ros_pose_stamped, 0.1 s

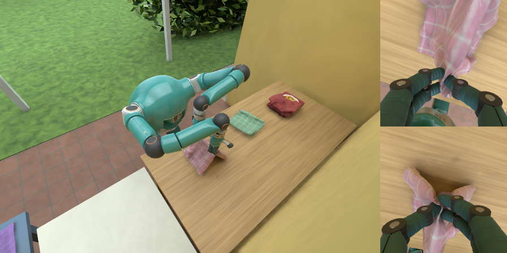R 509 6 965, 0 0 -100, 24 -97 0, 0, tips 0 -12 145, 12 0 146, -12 2 145. L 369 12 963, 0 0 -100, 25 -97 0, 0, tips 0 9 145, 12 -6 147, -12 -6 146. Base. Camera 811 -430 1763, -49 42 -76, 63 77 2
right_pose: {position: {x: 0.5091, y: 0.0062, z: 0.9647}, orientation: {x: -0.992, y: -0.123, z: -0.001, w: 0.002}}
right_gripper: {position: 0.0000}
right_thumb: {thumb_x: 0.0000, thumb_y: -0.0117, thumb_z: 0.1448}
right_index: {index_x: 0.0115, index_y: 0.0002, index_z: 0.1465}
right_middle: {middle_x: -0.0115, middle_y: 0.0019, middle_z: 0.1454}
left_pose: {position: {x: 0.3687, y: 0.0124, z: 0.9633}, orientation: {x: -0.992, y: -0.127, z: 0.001, w: 0.001}}
left_gripper: {position: 0.0000}
left_thumb: {thumb_x: 0.0000, thumb_y: 0.0088, thumb_z: 0.1448}
left_index: {index_x: 0.0115, index_y: -0.0064, index_z: 0.1465}
left_middle: {middle_x: -0.0115, middle_y: -0.0061, middle_z: 0.1458}
base: {forward: 0.0000, left: 0.0000, turn_left: 0.000}

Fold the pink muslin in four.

right_pose: {position: {x: 0.5099, y: 0.0120, z: 0.9844}, orientation: {x: -0.992, y: -0.123, z: -0.001, w: 0.002}}
right_gripper: {position: 0.0002}
right_thumb: {thumb_x: 0.0000, thumb_y: 0.0063, thumb_z: 0.1358}
right_index: {index_x: 0.0115, index_y: -0.0145, index_z: 0.1389}
right_middle: {middle_x: -0.0115, middle_y: -0.0102, middle_z: 0.1390}
left_pose: {position: {x: 0.3684, y: 0.0177, z: 0.9833}, orientation: {x: -0.992, y: -0.127, z: 0.001, w: 0.001}}
left_thumb: {thumb_x: 0.0000, thumb_y: -0.0082, thumb_z: 0.1361}
left_index: {index_x: 0.0115, index_y: 0.0084, index_z: 0.1397}
left_middle: {middle_x: -0.0115, middle_y: 0.0062, middle_z: 0.1401}
base: {forward: -0.0001, left: 0.0000, turn_left: 0.000}
